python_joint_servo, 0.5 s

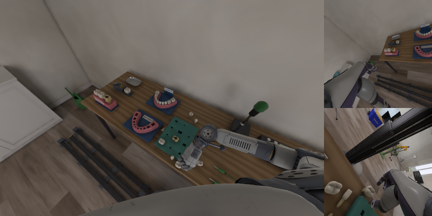R joints 12 58 -49 118 88 -69 -115, 279 -167 90, 21 30 -93, -83 56 0, 27, tips 15 18 125, 15 76 125, 6 43 74, -10 40 66, -21 39 60. L joints -26 76 69 123 87 -97 20, 372 457 498, 0 0 -100, -100 0 0, 96, tips 15 12 123, 21 -106 124, 4 -106 125, -13 -107 122, -28 -104 102. Torso joints 797. Base. Head -11 50. Camera 126 -15 744, 64 -12 -76, -19 -98 0
right.servo_j([0.201, 1.005, -0.848, 2.065, 1.528, -1.199, -2.011])
right.gripper.move(0.027)
right.move_thumb(0.015, 0.018, 0.125)
right.move_index(0.015, 0.076, 0.125)
right.move_middle(0.006, 0.043, 0.074)
right.move_ring(-0.010, 0.040, 0.066)
right.move_little(-0.021, 0.039, 0.060)
left.servo_j([-0.462, 1.326, 1.206, 2.139, 1.526, -1.701, 0.341])
left.gripper.move(0.096)
left.move_thumb(0.015, 0.012, 0.123)
left.move_index(0.021, -0.106, 0.124)
left.move_middle(0.004, -0.106, 0.125)
left.move_ring(-0.013, -0.107, 0.122)
left.move_little(-0.028, -0.104, 0.102)
torso.move(0.797)
base.move(0.000, 0.000, 0.000)
head.move(-0.193, 0.867)

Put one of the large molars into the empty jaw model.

right.servo_j([0.178, 0.903, -0.898, 1.948, 1.458, -1.150, -2.060])
right.gripper.move(0.023)
right.move_thumb(0.015, 0.020, 0.124)
right.move_index(0.015, 0.073, 0.125)
right.move_middle(0.006, 0.044, 0.074)
right.move_ring(-0.010, 0.040, 0.065)
base.move(0.000, 0.000, 0.001)
head.move(-0.192, 0.866)
